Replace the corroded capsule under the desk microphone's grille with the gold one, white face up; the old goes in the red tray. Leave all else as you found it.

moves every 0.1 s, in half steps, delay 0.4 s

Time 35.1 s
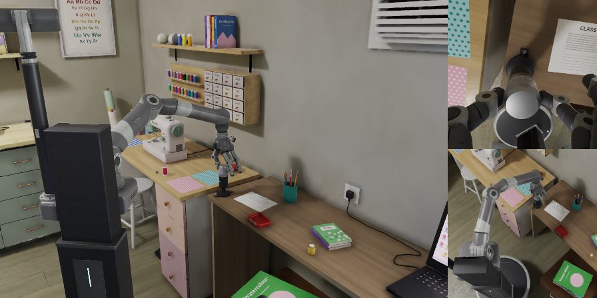C518 R498683721502600498570497429044t500464675i530595676m500532677r470595676e413588677

R498498500500400500500
R498498500500398500500
R498498500500398500500
R498498500500400502500
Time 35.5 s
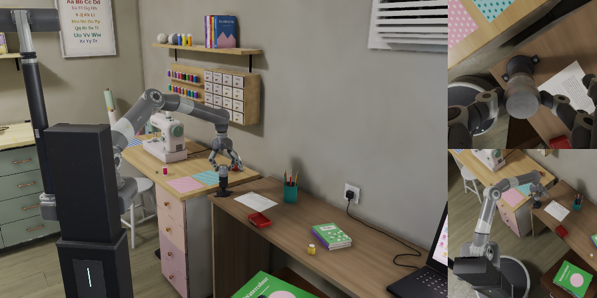C518 R498683722503600500600497509044t500464675i530595676m500532677r470595676e417581672

R498498500500400502500
R498498500500398500500
R498498500500398500500
R498498500500398502500e525500483
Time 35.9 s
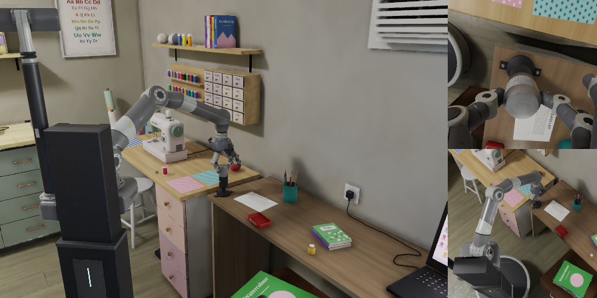C518 R498683722502600502572497570044t500464675i530595676m500532677r470595676e421577667

R498498500500400502500
R498498500500400500500
R498498500500400500500
R498498500500398500500
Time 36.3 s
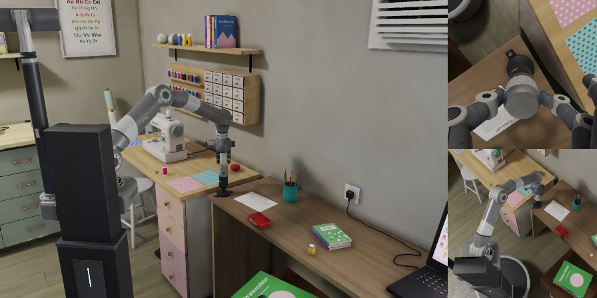C518 R498683722501600503502497600044t500464675i530595676m500532677r470595676e428574662

R498498500500398500500
R498498500500400500500
R498498500500408500500
R498498500500420500500
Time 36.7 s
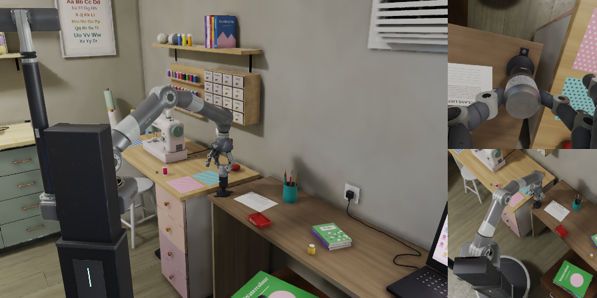C518 R498683722498600502425497566044t500464676i530595676m500532677r470595676e433575658

R498496498500446500500
R500494498500478500500
R500494500500496500500
R500496500
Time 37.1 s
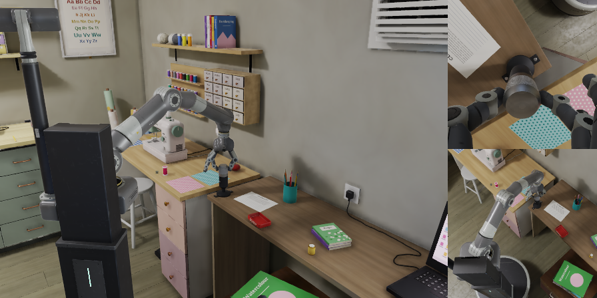C518 R498683722497600500400497496044t500464676i530595676m500532677r470595676e438575655

hold
hold
R500488500
R500476500
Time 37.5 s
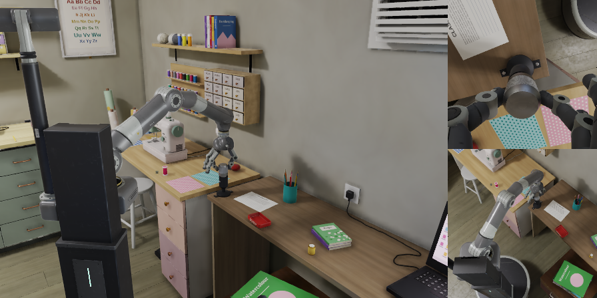C518 R498682722497600499404497471044t500464676i530595676m500532677r470595676e439575654

R500464500
R500458498
R500456498
R501456496
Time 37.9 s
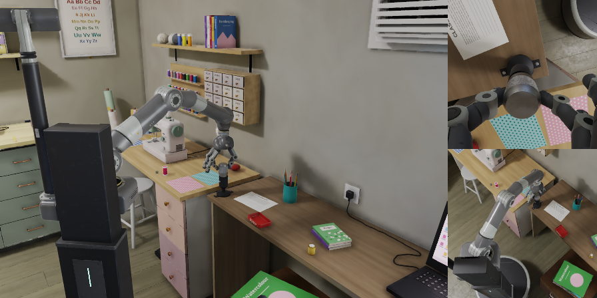C518 R498680722497600499404497472044t500464676i530595676m500532677r470595676e438575654

R505462491500508502500
R509474481498518500500
R514486472498540500500
R515492466498562500500e489484494
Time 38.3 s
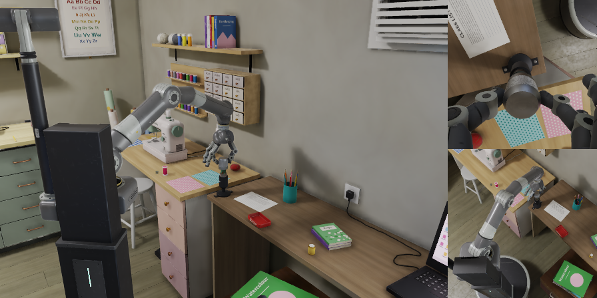C518 R498671721498600500404498472044t500464676i530595676m500532677r470595676e437571652

R521500455498574500500e489484494
R524504449498578498500e491482491
R526504445498580498500e494484489
R526504445500580500500e493486491
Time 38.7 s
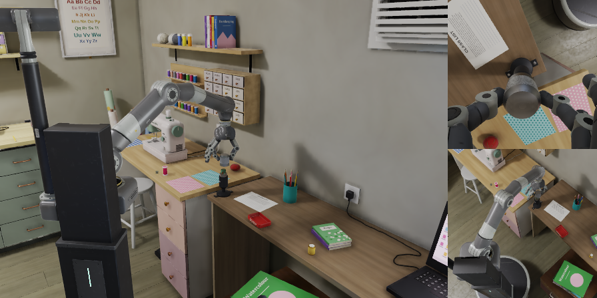C518 R500666716497600499400497494044t500464676i530595676m500532677r470595676e436568650

R524508447500580500500e495490493
R523510451498580500500
R521514455498580500500
R520518458498578500500
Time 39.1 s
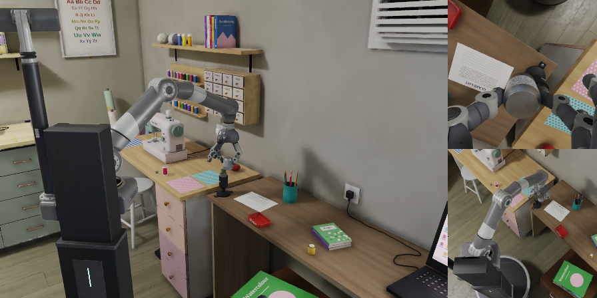C518 R505667705498600500415498552044t500464676i530595676m500532677r470595676e434564648

R518524460498578500500
R518532462500572498500
R518556460500550498500
R518582458500530498500
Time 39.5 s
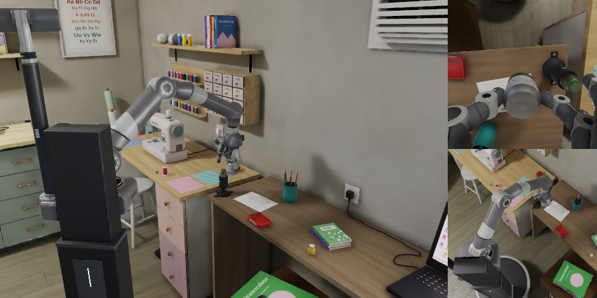C518 R510670695498600501461499592044t500464676i530595676m500532677r470595676e433563647

R515598468502520498500
R509602481502516498500
R504592488502512498500
R503578492502510498500e518540517
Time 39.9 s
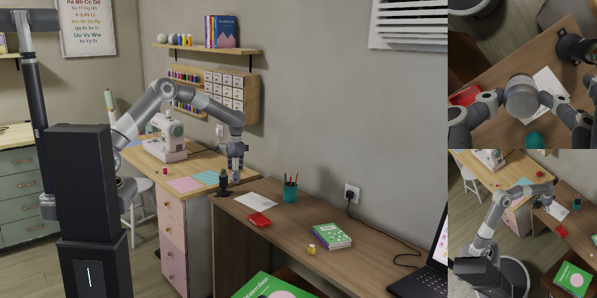C518 R514680686499600501506499600044t500464676i530595676m500532677r470595676e434565648

R503556494500508498500e510530514
R500534498500504498500e505516507
R500512500
hold
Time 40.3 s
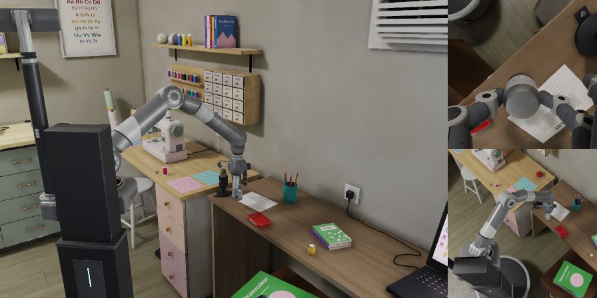C518 R516699682500600502517498599044t500464676i530595676m500532677r470595676e440573650

R500500500500502500500
hold
hold
R500504500
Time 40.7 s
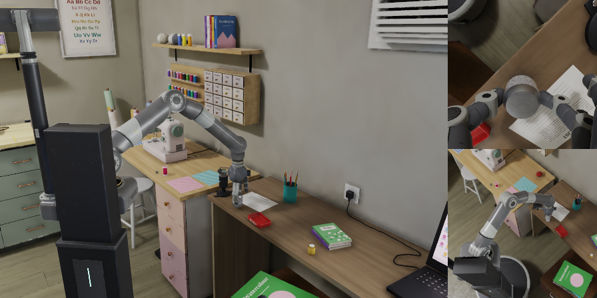C518 R516707681501600503521497598044t500464676i530595676m500532677r470595676e442578653

R500510500
R500514500
R500514500
R498514500
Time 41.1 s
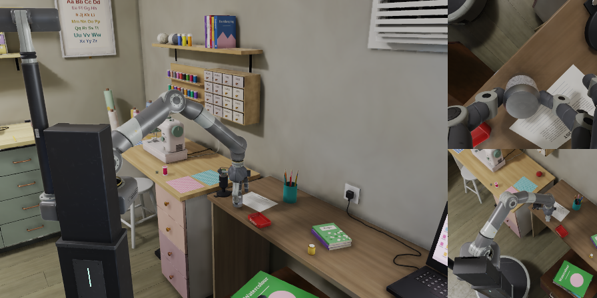C518 R516708681501600502522497598044t500464676i530595676m500532677r470595676e442578653

R498512500
R500508500
R500502500
hold
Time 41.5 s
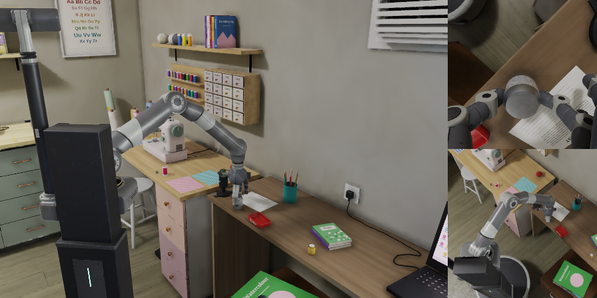C518 R516711681501600502522498598044t500464676i530595676m500532677r470595676e443580653

hold
Rt500512497m500482495
Rt500499500m500499500
R500500500t500498500m500501500
Rt500498500m500502500
Rt500497500m500503500
Rt500493500i500509496m500508500r500508496
Rt500491500i500516491m500510500r500519490
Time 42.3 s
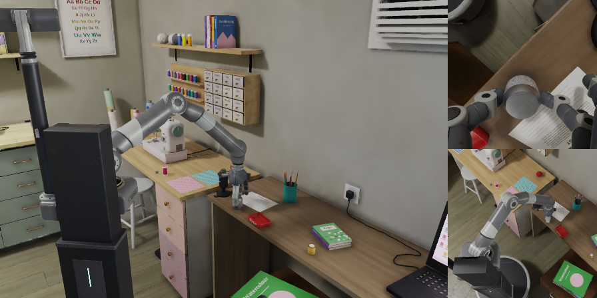C518 R516712681501600503522497598048t500462676i530595676m500534678r470595676e443581653

R498496500t500494500i500517490r500520488
R498486500i500516489m500504500r500518488
R500472500i500513491r500512491
R500454500i500510493r500508493
R497442504502504500500t500506500i500508494m500494500r500505496
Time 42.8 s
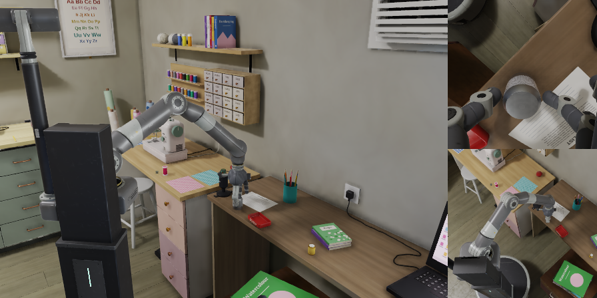C518 R516712681501600502522497598064t500455676i530606671m500542678r470608670e443581653

R493442509504514499500t500501500m500499500
R485446518509528495500t500508499i500499500m500488499r500498502
R477448531517552492500t500504500i500500499m500496500r500499500
R470450538525570494500t500505500i500501499m500496500r500501499
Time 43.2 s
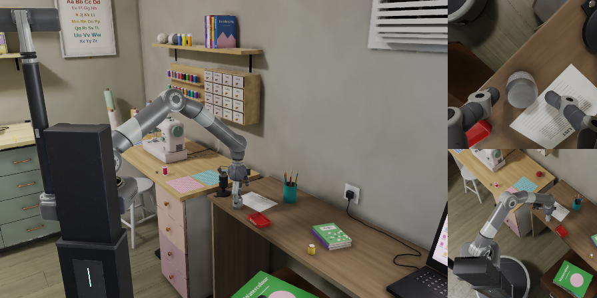C518 R516704681501600503522497597067t500454676i530622659m500544678r470622659e442577652

R465450543531578496500t500504501m500497501
R463454545535578499500t500503500m500496500r500504496e438450495
R463458545536576501500t500512498i500494505m500481496r500499500
R463464545538574505500t500502500i500499500m500498500r500502498
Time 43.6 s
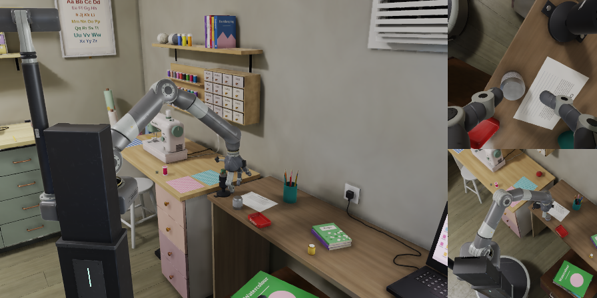C518 R513694685506599510543489589053t500459675i530622659m500536677r470621660e434567651

R465472545541572508500i500501499m500504501r500505496
R467480544541566510500r500505496
R475486533533550511500m500504501r500505496
R482492524525534508500
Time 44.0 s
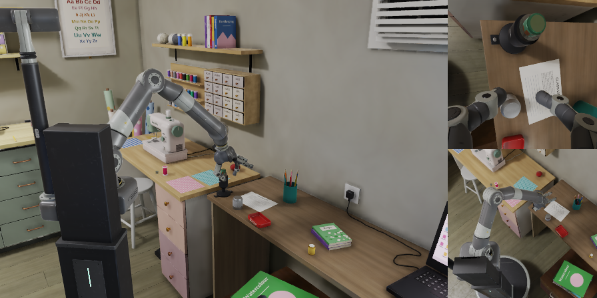C518 R506683696519594528585470544042t500464675i530624658m500530677r470620661e421556650

R487494520521528507500r500501499e516488472
R485494520521526507500e514490474
R485494520523528509500e499494492
R483496520523528511500e477502517
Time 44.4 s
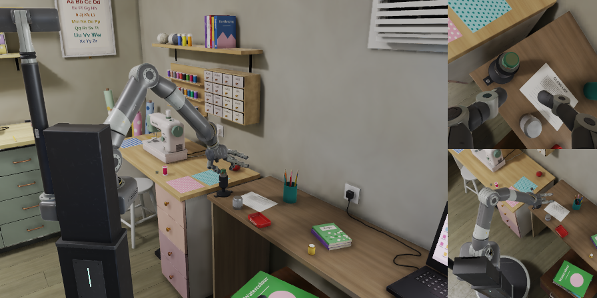C518 R499678706531585543595472487045t500465676i530625657m500533678r470624658e416549645

R484494524525528510500e463506533
R485496520523526509500e465506531
R490494515519522507500e474504523
R495496509514514504500e484504514
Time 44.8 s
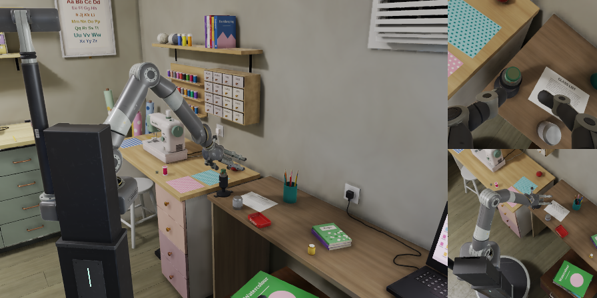C518 R496677710535580549591483462045t500465676i530625657m500533678r470625657e417547641

R497498506e493502507
R500498502502502500500e498500502
Re500500502
hold
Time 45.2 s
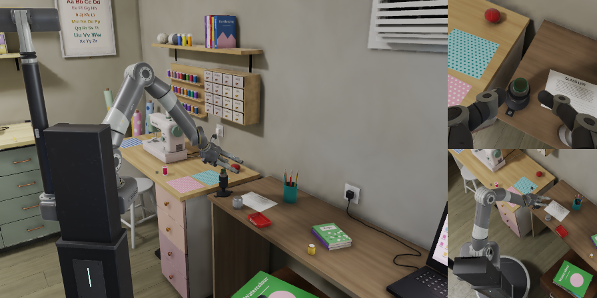C518 R493676714540574554583495445045t500465676i530625657m500533678r470625657e411548647

R500504502t500501500m500498500
R503510505t500506499i500497503m500490498r500497502
R507516509t500501500i500500501m500498500r500499500
R510524514t500508498i500496503m500489497r500497503
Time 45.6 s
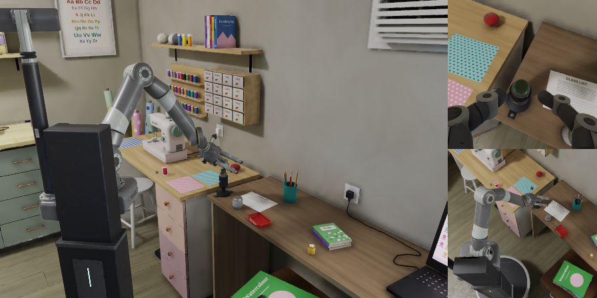C518 R493676714541573555582497443045t500465676i530625657m500533678r470625657e410548647

R510530516t500500501i500501499m500503501r500502498
R510532518i500502498
R512528516t500504501i500505496m500497502r500501499
R508522511500500500500t500508500m500493500
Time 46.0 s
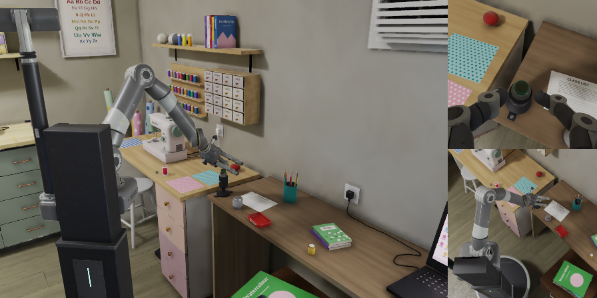C518 R494678716540573555582497444037t500468675i530624657m500528677r470623658e410550649

R505514507t500506498i500501499m500491497r500503497
R502506502t500502500i500501499m500498500r500503497
Rt500501500m500498500
Rt500511497i500497502m500483495r500501499
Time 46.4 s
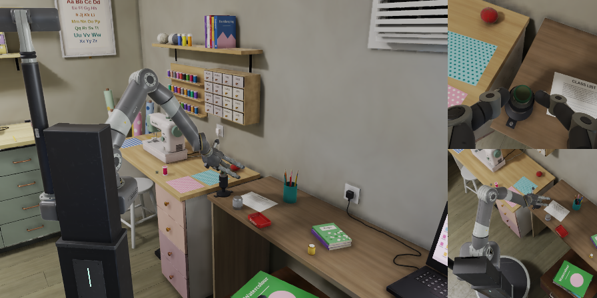C518 R496685719540573555583497444033t500470676i530623658m500526678r470621660e413556655

Rt500521492i500493506m500468486r500498502
Rt500525489i500493506m500462481r500494505
Ri500492506r500493506
Rt500525489i500492506r500492506
Ri500492506m500462481r500494504
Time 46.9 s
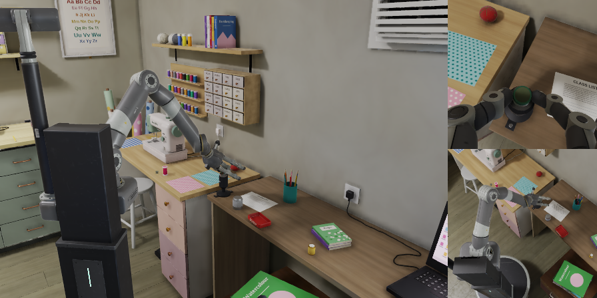C518 R497686720540573555583497444025t500474676i530624657m500523678r470621661e413558657

Ri500492505r500495503
Ri500492505r500496503
R500496500i500494504r500494503
R500488500i500493504
